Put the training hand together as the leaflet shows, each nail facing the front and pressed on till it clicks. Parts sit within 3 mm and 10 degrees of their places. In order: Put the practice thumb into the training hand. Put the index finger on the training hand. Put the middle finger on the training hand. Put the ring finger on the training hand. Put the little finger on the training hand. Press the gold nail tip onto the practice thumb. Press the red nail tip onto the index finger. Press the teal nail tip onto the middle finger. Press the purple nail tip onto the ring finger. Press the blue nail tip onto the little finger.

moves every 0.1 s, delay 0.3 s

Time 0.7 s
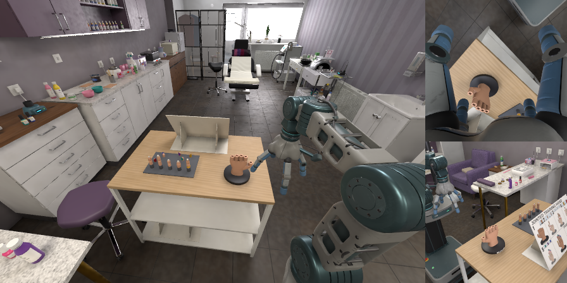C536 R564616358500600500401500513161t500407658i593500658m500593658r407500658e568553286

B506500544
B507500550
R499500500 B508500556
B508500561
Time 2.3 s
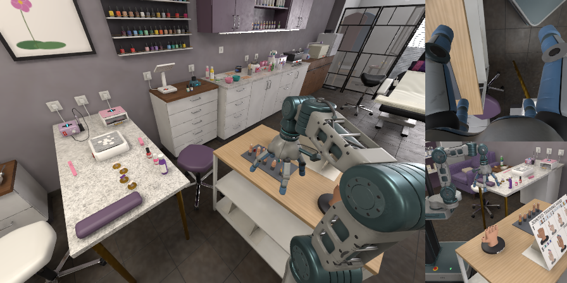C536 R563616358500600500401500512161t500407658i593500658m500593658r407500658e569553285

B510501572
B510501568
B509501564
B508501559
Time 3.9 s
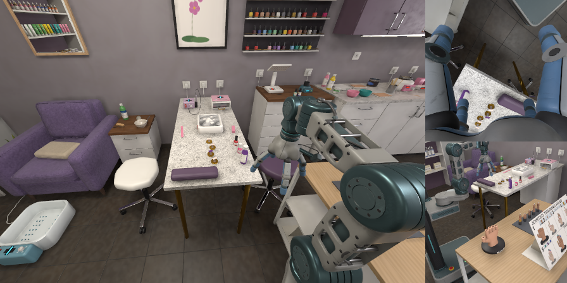C536 R564616358500600500401500512161t500407658i593500658m500593658r407500658e568553286

R501500500 B507500468
B509500462
B511500456
B512500449
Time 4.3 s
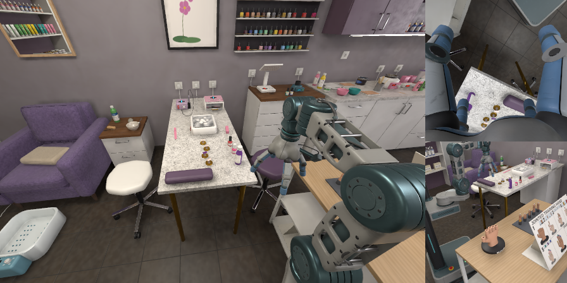C536 R564616358500600500401500512161t500407658i593500658m500593658r407500658e567553286

R501500500 B513500443
B515499438
B517499433
B518499429
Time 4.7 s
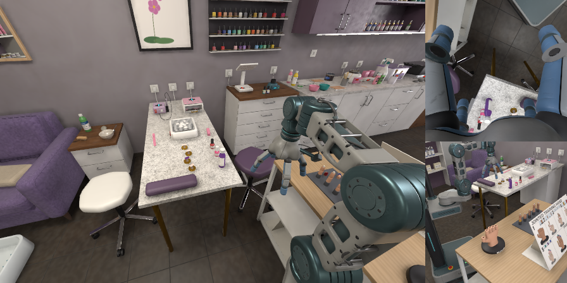C536 R564616358500600500401500512161t500407658i593500658m500593658r407500658e567553286

B518499425
B519499421
R501499500 B520499419
B520498417
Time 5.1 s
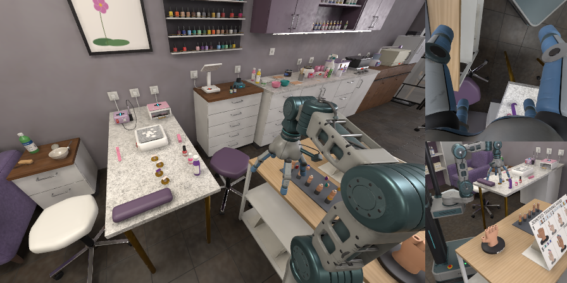C536 R564616358500600500401500512161t500407658i593500658m500593658r407500658e567553286

B520498415
B520498415
B521498417
B521498417
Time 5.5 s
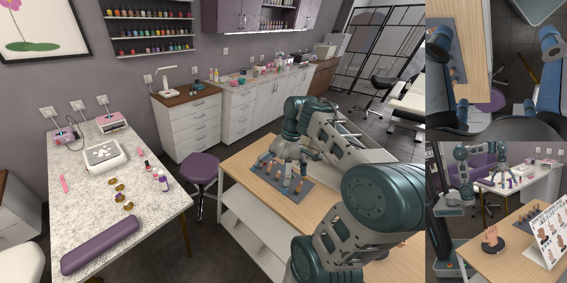C536 R565616358500600500401500512161t500407658i593500658m500593658r407500658e567553286

B520498419
B519498421
B519498424
B518498428
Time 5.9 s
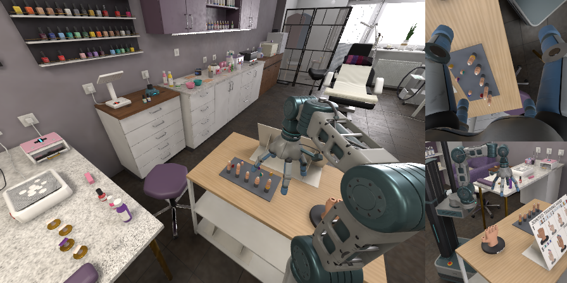C536 R565616358500600500401500513161t500407658i593500658m500593658r407500658e567553286

B517498432
B516499437
B515499442
R499500500 B513499447
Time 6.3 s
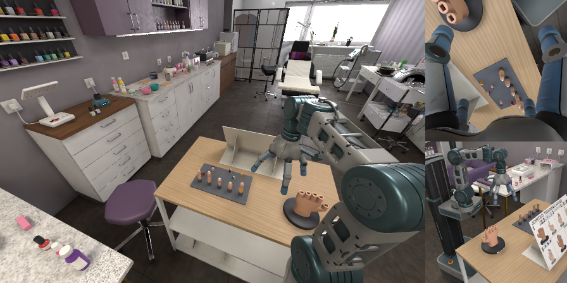C536 R564616358500600500401500513161t500407658i593500658m500593658r407500658e567553286

B512499452
B510499459
B509499466
B507499473
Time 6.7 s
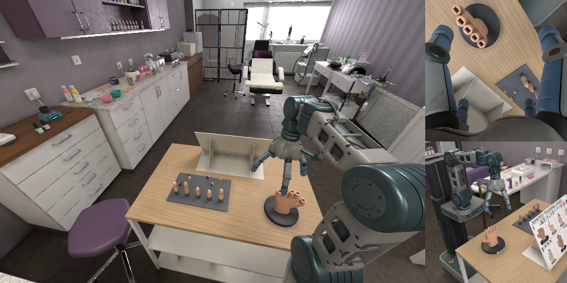C536 R564616358500600500401500513161t500407658i593500658m500593658r407500658e567553286

B505499479
R499500500 B503499486
B502499493
R499500500
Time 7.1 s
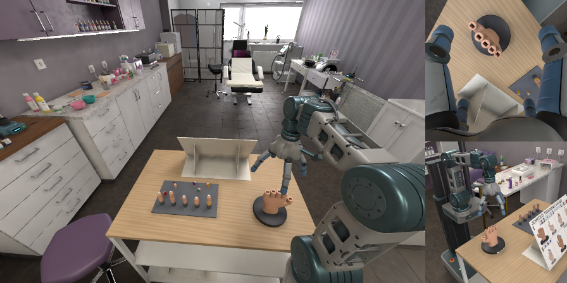C536 R564616358500600500401500512161t500407658i593500658m500593658r407500658e568553286

hold
hold
hold
B500500500
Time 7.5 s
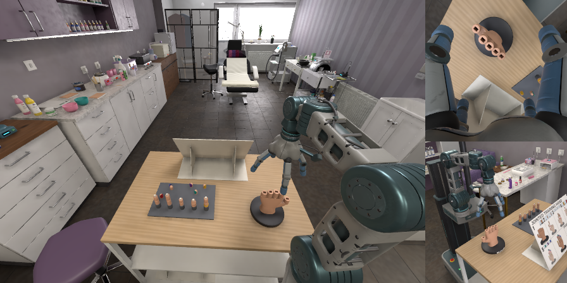C536 R564616358500600500401500512161t500407658i593500658m500593658r407500658e568553286

Ri503500499r497500499
Ri511500495r489500495
Ri518500490r482500490
Ri523500486r477500486
Ri515500490r485500490
Ri514500490r486500490
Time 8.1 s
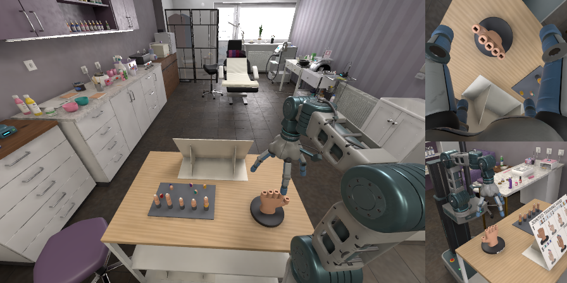C536 R564616358500600500401500512161t500407658i596500656m500593658r404500656e568553286

Ri509500492r491500492
hold
Rt500501500i503500497m500499500r497500497
R498499504501498500500t500512500m500488500
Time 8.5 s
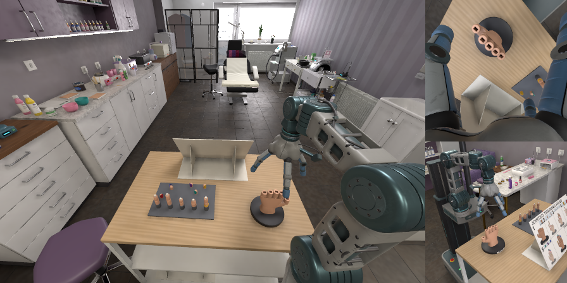C536 R564616358500600500401500512161t500407658i618500644m500593658r382500644e568553286

R494497511502494500500
R488494523504487500500t500511499m500489499
R481492536506479499500t500511499m500490499
R476490546507474498500t500512500m500489500
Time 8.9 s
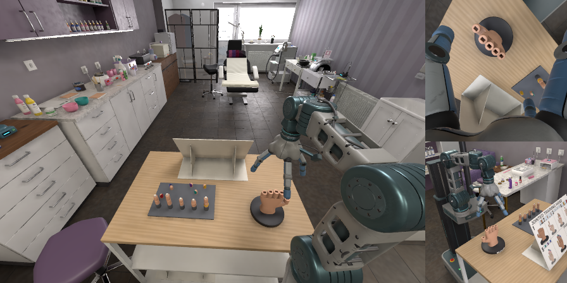C536 R564616359500600500401500511161t500410658i624500638m500590658r376500638e568553287

R472488552509471497500t500513500m500488500
R471488555510469497500t500513500m500488500
R471488556510469496500t500512500m500488500
R472488556510469494500t500512500m500488500
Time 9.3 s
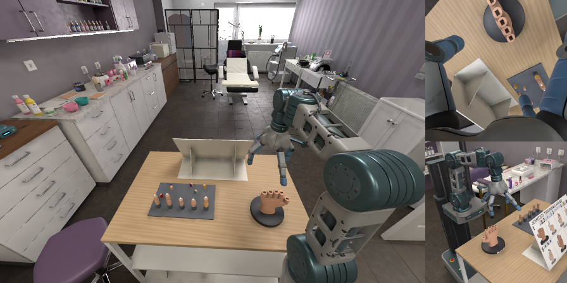C536 R557612373500600508401501484130t500427657i624500638m500576657r376500638e564554297

R471487555511469493500t500512500m500488500
R473488550510472493500t500512500m500488500
R478490543509477493500t500512500m500488500
R483493533507483494500t500512500m500488500
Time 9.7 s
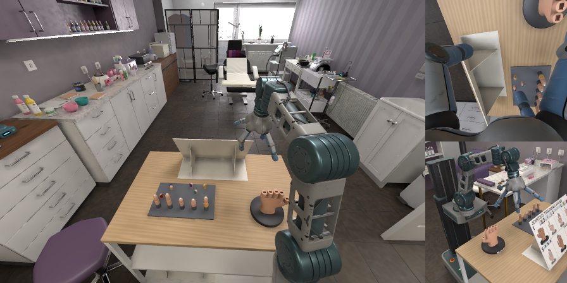C536 R545607397499598520419511442101t500442657i624500638m500562658r376500638e554558314

R489495521505489496500t500511500m500488500
R495497511503494498500t500505500m500488500
R499499505502498499500t500504500m500494500
Rt500501500m500498500
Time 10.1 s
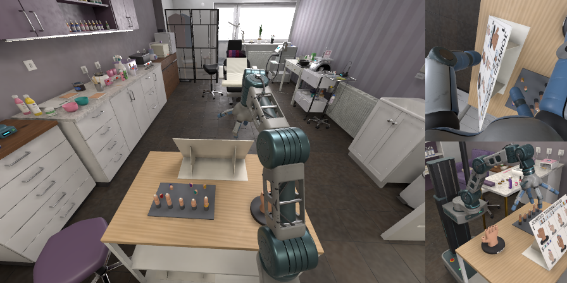C536 R535603416499595531446525420072t500457657i624500638m500548658r376500638e541563328

Rt500509498i498500502m500489497r502500502
Rt500501499i500500501m500497499r500500501
Rt500507498i497500503m500488497r503500503
R499499499t500502501i501500499m500498501r499500499
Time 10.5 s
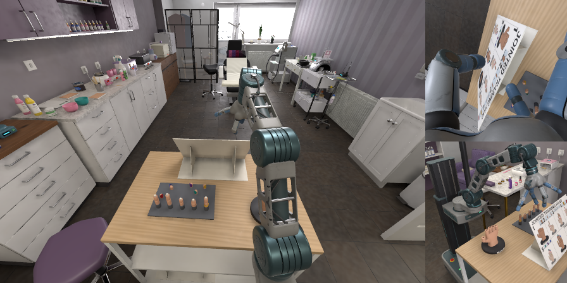C536 R534602419499594533451529418055t500464657i624500638m500538658r376500638e539564330

R495497495499500500500t500502501
R489498488498500500500t500501502m500499502
R477507477496501500500t500502499i500500499m500496499r500500499e481489479
R469517468494501500500t500513495i496500504m500481492r505500504e479486471
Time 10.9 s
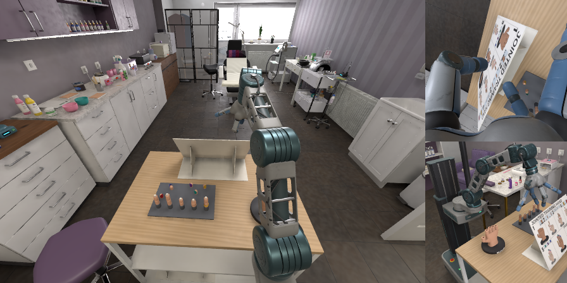C536 R533602419499594533451528418040t500470656i623500639m500529656r377500639e537564330

R462525462493501500500t500506498i499500501m500491497r501500501e483487470
R462530461493501500500t500512495i497500503m500482491r502500502e488490473
R463532461493501500500t500494504i502500498m500510505r497500498e490492476
R461533460493500499500e490494480
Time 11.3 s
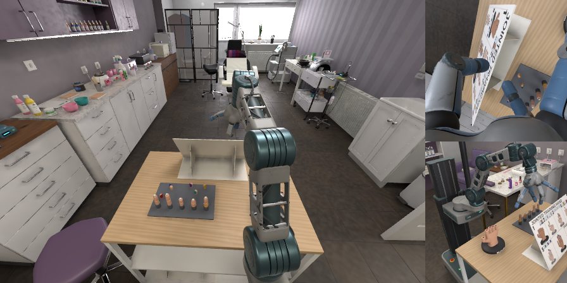C536 R525605410499596528450524417031t500474656i623500639m500524655r377500639e532560322

R462535461492500499500t500491504e489496484
R463536462492501500500
R463536463493501501500
R463537463493500500500
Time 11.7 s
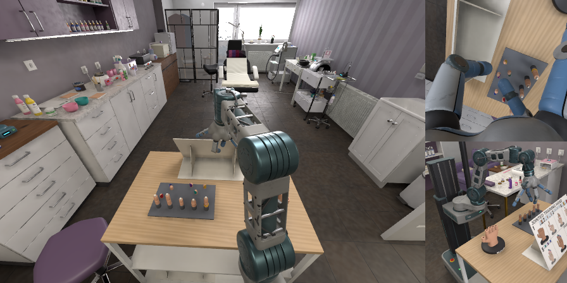C536 R508618393500598519449516416027t500476657i623500639m500521655r377500639e527556311

R464539464493500500500
R466539466494500500500
R472536471495501501500
R479530478496501501500
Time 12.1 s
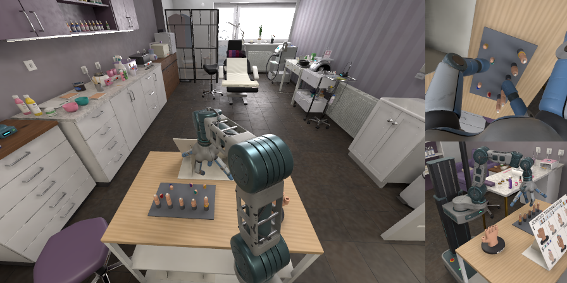C536 R492634377500600509448508415036t500472658i624500638m500527658r376500638e521556307

R487523487497500500500
R494516493
R498508497
hold
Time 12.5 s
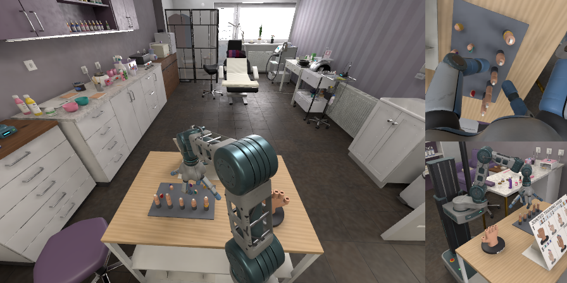C536 R480650365500600502447501415036t500472658i624500638m500527658r376500638e515557308

hold
R500500500
R501505500
R502512500500501500500
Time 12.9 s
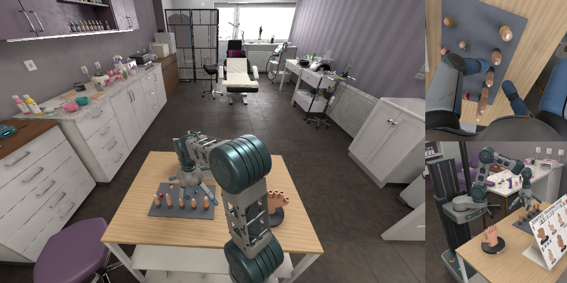C536 R478654363500600500447500415036t500472658i624500638m500527658r376500638e513557309

R501520500
R500524500
R500526500
R501525500
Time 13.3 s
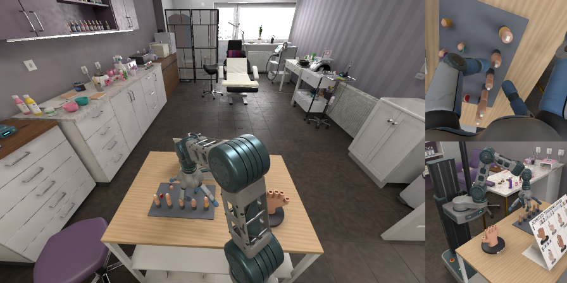C536 R478658363500600500446500416036t500472658i624500638m500527658r376500638e513558309

R500520500500500501500
R500513500
R501506500
hold
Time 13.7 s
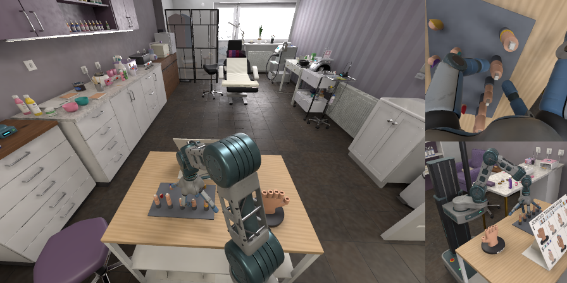C536 R478669363500600500446500416036t500472658i624500638m500527658r376500638e510560314

R500500500
hold
Rt500506500m500494500
Rt500512500m500488500
Rt500512500m500487500
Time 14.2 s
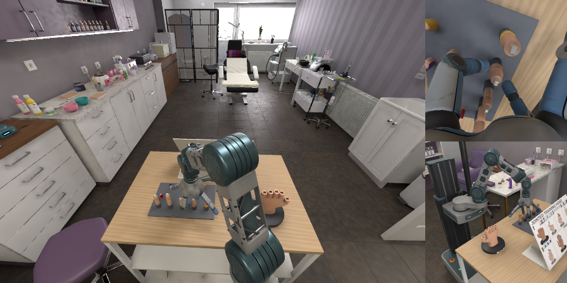C536 R478671363500600500446500416036t500472658i624500638m500527658r376500638e510561316

Rt500504499m500494498
Rt500512493i496500504m500481489r503500502
Rt500522485i493500506m500466476r505500505
R500499500t500528481m500459468r507500506
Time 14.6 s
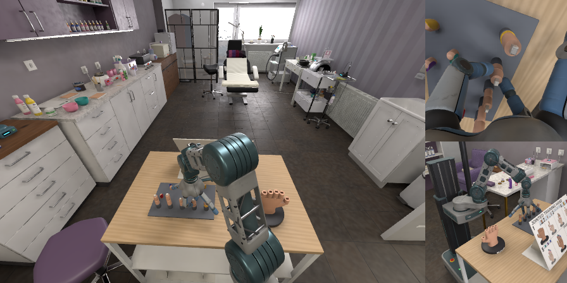C536 R478671363500600500446500416019t500482658i624500638m500519659r376500638e510561316

R500493500i493500505r507500505
R500486500t500526483i493500505r507500505
R502476500i493500505r507500505
R505467500i493500505r507500505
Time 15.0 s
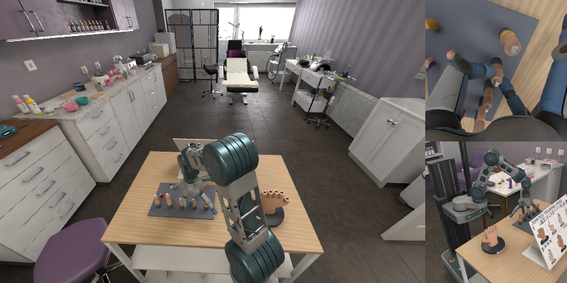C536 R478671363500600500446500416015t500484656i618500643m500518657r381500643e510561316

R515458499i493500505r507500505
R527451499i493500504r507500505e523490475
R540452499i493500504r507500504
R548458498
